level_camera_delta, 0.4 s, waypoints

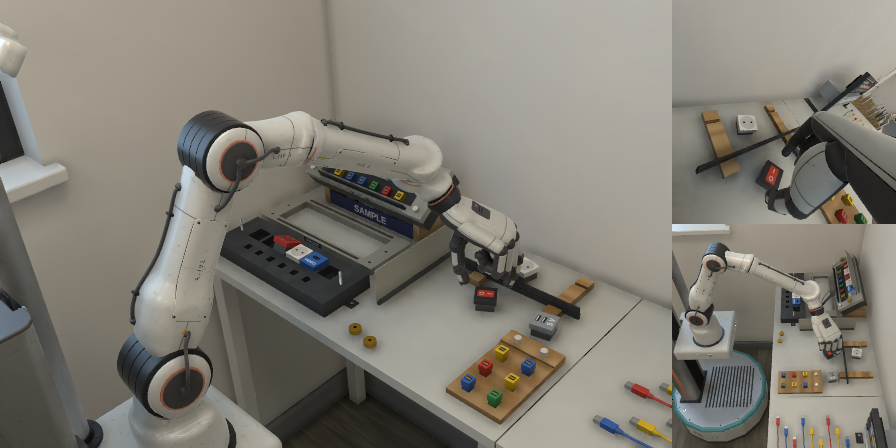R 233 858 1175, 0 100 0, 97 0 -23, 41, tips 21 23 177, 22 109 178, 9 62 105, -14 57 93, -30 56 84. Base. Camera 929, -4 52 85, 100 8 0

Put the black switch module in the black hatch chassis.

R499524500500501500494t500505500i500494500m500500499r500500500l500500500 B500500500
